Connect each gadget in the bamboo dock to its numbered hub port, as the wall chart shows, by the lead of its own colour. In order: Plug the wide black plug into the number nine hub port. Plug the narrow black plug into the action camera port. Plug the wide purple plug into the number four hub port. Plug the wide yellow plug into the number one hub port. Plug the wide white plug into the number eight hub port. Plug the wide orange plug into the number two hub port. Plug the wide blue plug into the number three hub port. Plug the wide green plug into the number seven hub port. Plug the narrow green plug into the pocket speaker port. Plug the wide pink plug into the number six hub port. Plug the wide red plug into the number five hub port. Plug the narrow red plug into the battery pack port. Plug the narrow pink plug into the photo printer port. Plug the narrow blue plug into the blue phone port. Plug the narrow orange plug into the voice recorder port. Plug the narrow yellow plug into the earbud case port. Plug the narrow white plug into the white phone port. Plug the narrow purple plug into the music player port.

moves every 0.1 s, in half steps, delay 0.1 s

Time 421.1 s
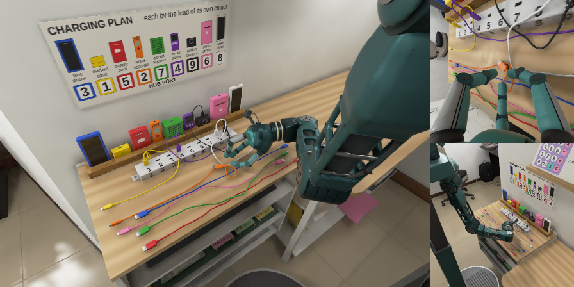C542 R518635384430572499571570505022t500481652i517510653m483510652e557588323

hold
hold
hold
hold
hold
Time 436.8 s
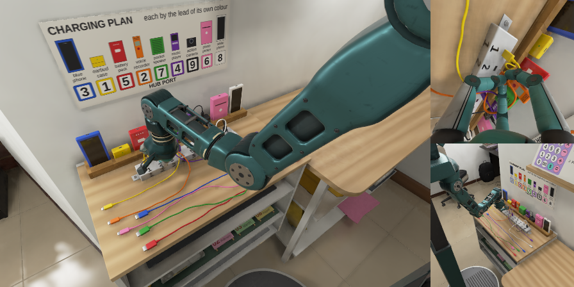C542 R457633383463579548456439566003t500499645i512507652m487508652e523581327

R502510501
R502512501
R500510500
R500508500
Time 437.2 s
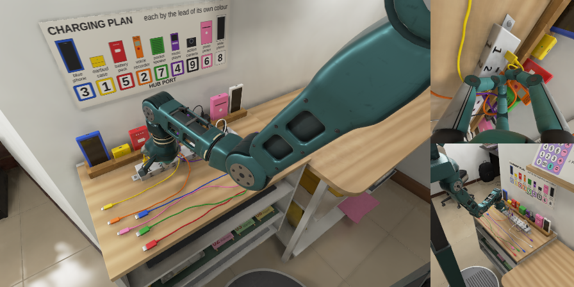C542 R457635383463579548457439567003t500499645i512507652m487508652e523582327

R500506500
R500506500
R500506500
R500506500
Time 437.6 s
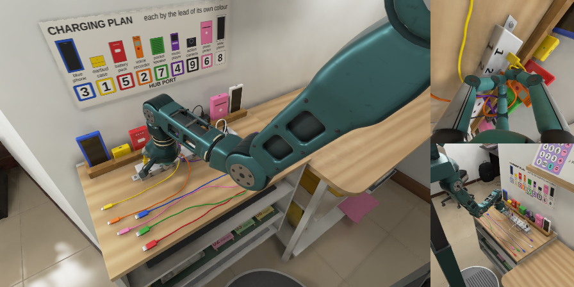C542 R457636383463579549457439566003t500500644i512507652m487508652e523582327

R500506500t500510493i467481473
R500506500
hold
Rt500510494
